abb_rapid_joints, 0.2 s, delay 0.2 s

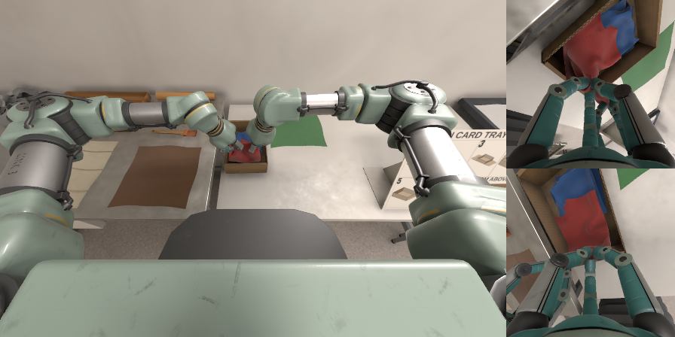R joints 85 22 -95 108 92 -89 -100, 514 -8 942, 31 17 -94, -75 -57 -35, 2, tips 0 -6 147, 7 7 148, -10 5 145. L joints 83 35 -94 114 -137 77 61, 510 66 936, 31 -29 -91, 95 1 32, 3, tips 0 7 148, 8 -6 148, -9 -7 147. Torso joints 400. Base. Head 0 57. Camera 97 0 1421, 54 0 -84, 0 -100 0
T_ROB_R: MoveAbsJ [85.1,21.5,-94.5,107.8,91.6,-89.3,-100.4], vmax, fine, tool0;
T_ROB_R: g_MoveTo 2.2;
T_ROB_R: Set_thumb [0.0,-5.8,147.3];
T_ROB_R: Set_index [7.0,7.1,147.5];
T_ROB_R: Set_middle [-10.3,5.0,145.1];
T_ROB_L: MoveAbsJ [82.8,35.0,-94.2,114.3,-136.9,76.7,60.5], vmax, fine, tool0;
T_ROB_L: g_MoveTo 2.8;
T_ROB_L: Set_thumb [0.0,7.1,147.6];
T_ROB_L: Set_index [8.1,-5.8,147.7];
T_ROB_L: Set_middle [-8.9,-6.8,146.7];
Set_torso [399.6];
Set_base [0.0,0.0,0.0];
Set_head [-0.1,56.9];

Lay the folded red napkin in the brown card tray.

T_ROB_R: MoveAbsJ [85.0,20.3,-95.0,105.0,91.6,-89.8,-101.8], vmax, fine, tool0;
T_ROB_R: g_MoveTo 1.8;
T_ROB_R: Set_thumb [0.0,9.5,139.0];
T_ROB_R: Set_index [-11.2,-6.3,134.9];
T_ROB_R: Set_middle [4.1,-2.3,136.7];
T_ROB_L: MoveAbsJ [82.2,34.7,-94.2,112.1,-136.6,75.5,59.2], vmax, fine, tool0;
T_ROB_L: g_MoveTo 4.2;
T_ROB_L: Set_thumb [0.0,-8.8,138.7];
T_ROB_L: Set_index [-10.3,5.7,135.3];
T_ROB_L: Set_middle [8.0,4.2,135.7];
Set_base [0.0,0.2,0.0];
